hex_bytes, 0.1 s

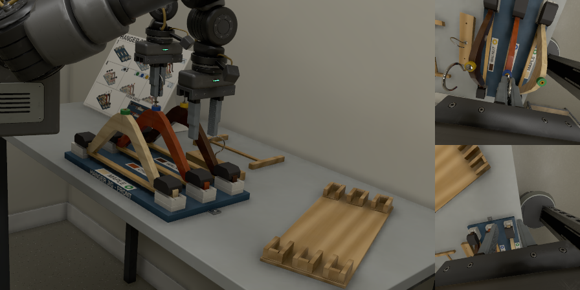R 0 317 1070, 0 100 0, -73 0 -68, 40. L -121 312 1361, 0 100 0, -75 0 -67, 3. Base. Camera 1359, 3 30 95, 100 -9 0

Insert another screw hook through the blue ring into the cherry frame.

800800800800800800A3B8027FD813800800800FF9800800800
